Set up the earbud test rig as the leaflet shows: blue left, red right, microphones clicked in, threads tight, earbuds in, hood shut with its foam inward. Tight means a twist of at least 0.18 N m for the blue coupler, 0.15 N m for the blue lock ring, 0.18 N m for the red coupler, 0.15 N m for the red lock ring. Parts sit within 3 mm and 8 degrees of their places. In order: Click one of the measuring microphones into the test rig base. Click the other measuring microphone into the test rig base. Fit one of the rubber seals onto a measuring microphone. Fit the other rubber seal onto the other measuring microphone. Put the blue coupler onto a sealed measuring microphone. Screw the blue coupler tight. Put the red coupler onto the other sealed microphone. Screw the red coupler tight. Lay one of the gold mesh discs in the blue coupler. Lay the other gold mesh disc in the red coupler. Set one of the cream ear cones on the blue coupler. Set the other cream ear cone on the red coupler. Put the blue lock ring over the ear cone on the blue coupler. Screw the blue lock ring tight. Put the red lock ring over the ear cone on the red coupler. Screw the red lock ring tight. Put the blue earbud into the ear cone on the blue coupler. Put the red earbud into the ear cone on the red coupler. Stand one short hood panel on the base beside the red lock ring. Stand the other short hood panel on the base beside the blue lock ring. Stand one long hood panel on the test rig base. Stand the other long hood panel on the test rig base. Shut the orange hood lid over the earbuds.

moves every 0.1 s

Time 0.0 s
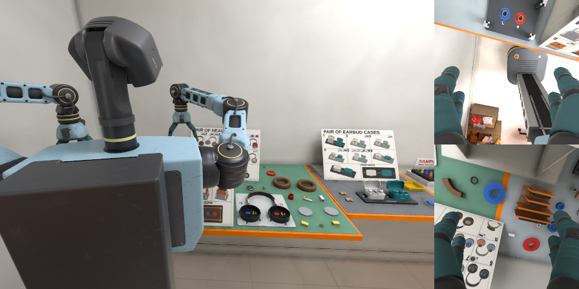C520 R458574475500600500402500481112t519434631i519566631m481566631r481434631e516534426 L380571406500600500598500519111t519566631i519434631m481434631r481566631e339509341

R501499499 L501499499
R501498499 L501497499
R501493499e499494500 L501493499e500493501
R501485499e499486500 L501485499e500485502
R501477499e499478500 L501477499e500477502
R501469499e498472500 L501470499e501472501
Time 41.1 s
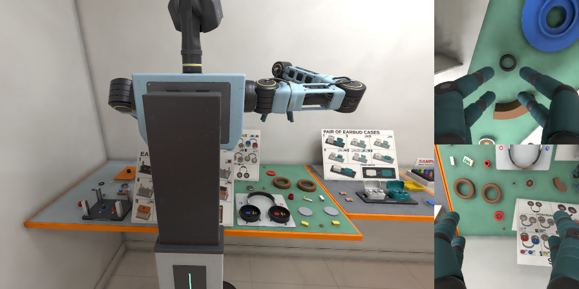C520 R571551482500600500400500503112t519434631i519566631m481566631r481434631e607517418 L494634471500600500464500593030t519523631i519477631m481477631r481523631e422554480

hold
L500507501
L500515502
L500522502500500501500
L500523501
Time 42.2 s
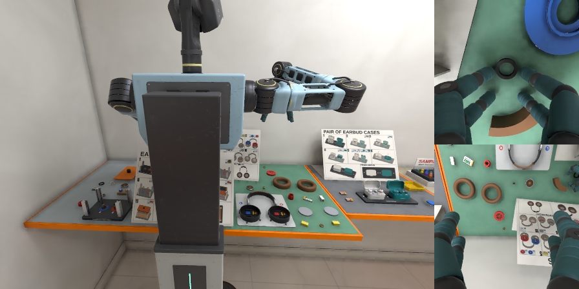C520 R571551482500600500400500503112t519434631i519566631m481566631r481434631e607517418 L495642472500600500464500593029t519523631i519477631m481477631r481523631e425557477

hold
Lt500494500i500504500m500505500r500495500
Lt500494500i500506500m500505500r500495500
Lt500499500i500506500m500505500r500495500
Li500501500m500505500r500495500
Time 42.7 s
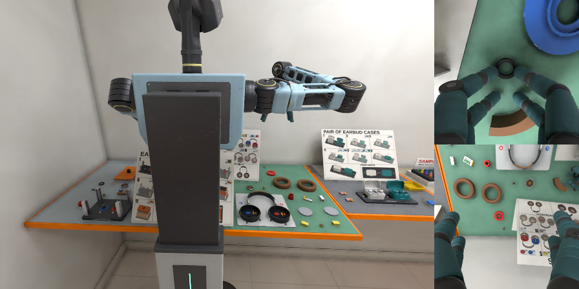C520 R571551482500600500400500503112t519434631i519566631m481566631r481434631e607517418 L495642472500600500464500593019t519517632i519482632m481485631r481516631e425557477

Lm500505500r500495500
Lm500505500r500495500
Lm500505500r500495500
Lm500505500r500495500
Lm500505500r500495500
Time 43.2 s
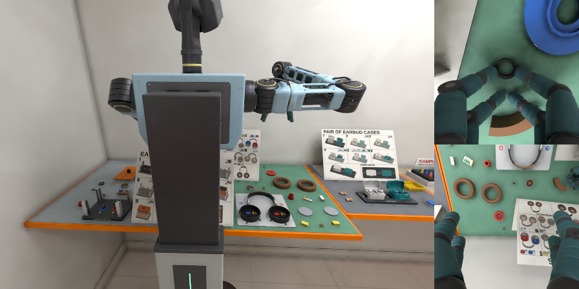C520 R571551482500600500400500503112t519434631i519566631m481566631r481434631e607517418 L495642472499600500464500593020t519517632i519481632m481492631r481509631e425557477

Lm500505500r500495500
Lt500493498i500510497m500507497r500493497
Lm500507496r500493496
Lt500492498i500511497m500508496r500492496
Lt500494498i500509497m500508496r500492496
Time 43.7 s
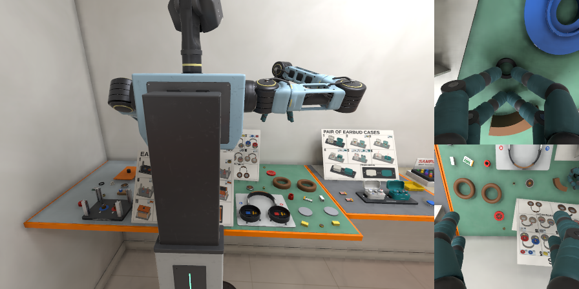C520 R571551482500600500400500503112t519434631i519566631m481566631r481434631e607517418 L495642472499600500464500593010t519513630i519486630m481494631r481506631e425557477

Lt500495498i500509497m500510496r500490496
Lt500494498i500510496m500511495r500489495
Lt500493497i500512495m500512494r500488494
Lt500492497i500513495m500513493r500487493
Lt500491496i500514494m500514492r500486492
L499500499i500515494m500515492r500485492
L499498499t500490496i500517493m500516491r500483491
L499493499t500489495i500518492m500517490
L499485499t500488495i500519491m500519490r500481490
L500473498t500487494i500520490m500520489r500480489
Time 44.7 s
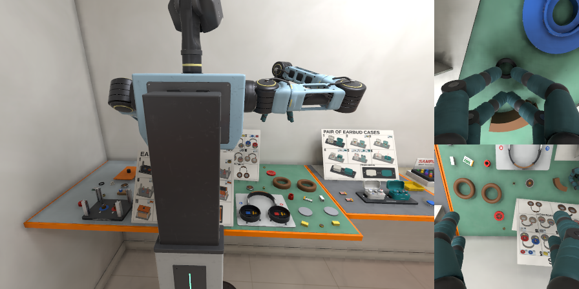C520 R571551482500600500400500503112t519434631i519566631m481566631r481434631e607517418 L495639472500600500464500593010t518512630i519486630m481495630r481506630e424556478

L500460499i500522490m500521488r500479488
L499450499t500486494i500523489m500522487r500478487e488477510
L499444499t500485493i500524488m500523486r500477486
L499441499t500484492i500525487m500524485r500476485
L500440499i500526486m500525484r500475484
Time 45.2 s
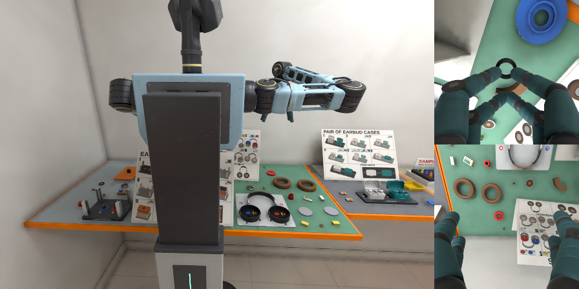C520 R571551482500600500400500503112t519434631i519566631m481566631r481434631e607517418 L495619472500600501464500593009t518512630i519486631m481495630r481505630e421548483

L500440498t500483491i500527485m500526483r500474483
L499440498t501482491i500528484m500527482r500473482
L499439498t501482491i500529483m500528481r500472481
L499439499t501481490i500530482m500528480r500471480
L499439499i500531481m500529479r500470479
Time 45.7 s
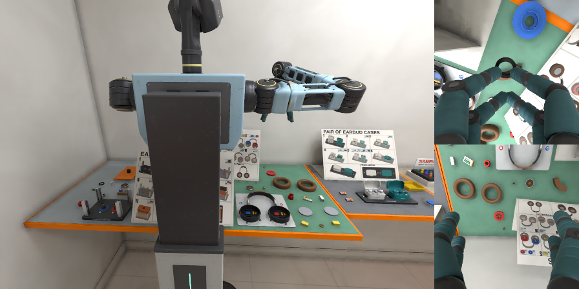C520 R571551482500600500400500503112t519434631i519566631m481566631r481434631e607517418 L495596472500600501464499593009t519512630i519486631m481495630r481505630e419539486

L499440499t500480489i500532480m500530478r500469478
L500440498t500479489i500533479m500531477r500469477
L500440498t500478488i500534478m500532476r500468476
L500445498
L499454499e503473505
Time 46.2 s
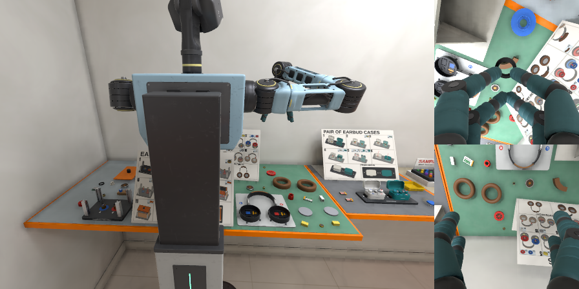C520 R571551482500600500400500503112t519434631i519566631m481566631r481434631e607517418 L495573472500600501464499593009t518512630i519486631m481496630r481505630e420529489

L499468498e500478503
L499482498e501484502
hold
L500497499
hold
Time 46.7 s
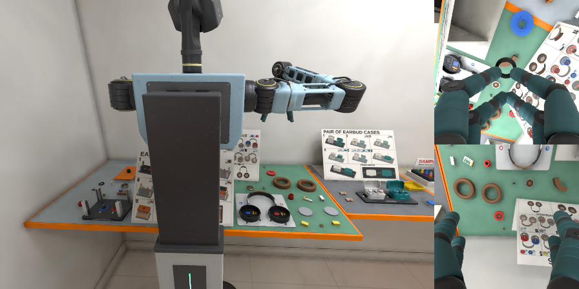C520 R571551482500600500400500503112t519434631i519566631m481566631r481434631e607517418 L495567472500600500464500593009t518512630i519486631m481496630r481505630e421523489

hold
B500501501
B496505509
B490514523
B482525540
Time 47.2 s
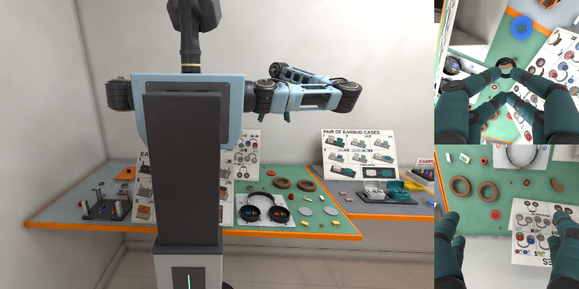C520 R566552484499600500400499499112t519434631i519566631m481566631r481434631e604517420 L490567471499600500460500592009t518512630i519486631m481496630r481505630e416523486

B476534554
B471540565
B468543571
B468544572
L503499500500500500500 B470541568
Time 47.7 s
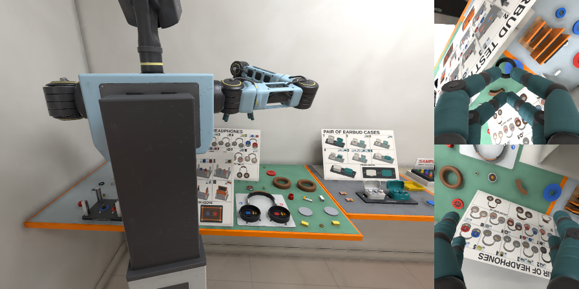C520 R521551485500600500403500475112t519434631i519566631m481566631r481434631e577517433 L450567454500600500440500580009t518512630i519486631m481496630r481505630e379523455

B474536559
L502500501 B479528546
B487519531
B494508514
hold
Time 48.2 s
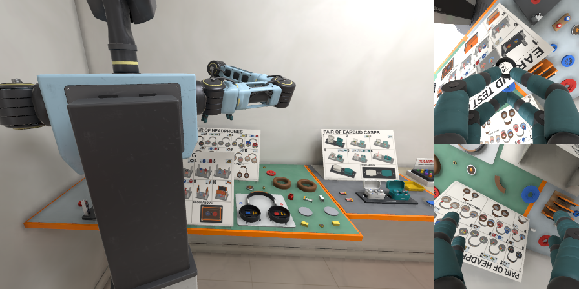C520 R500551482501600500407501463112t519434631i519566631m481566631r481434631e559517438 L433567443500600500431500572009t518512630i519486631m481496630r481505630e360523430

L504500502
hold
hold
hold
hold
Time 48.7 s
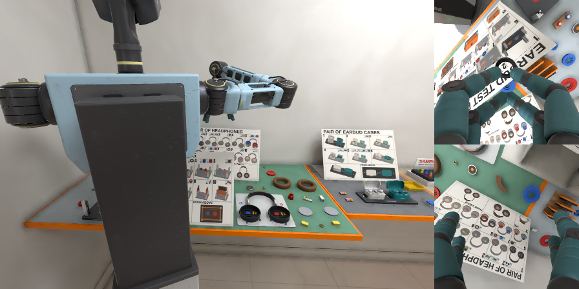C520 R501551482500600500407500464112t519434631i519566631m481566631r481434631e559517437 L434567443500600500431500572009t518512630i519486631m481496630r481505630e360523431

hold
hold
hold
hold
hold
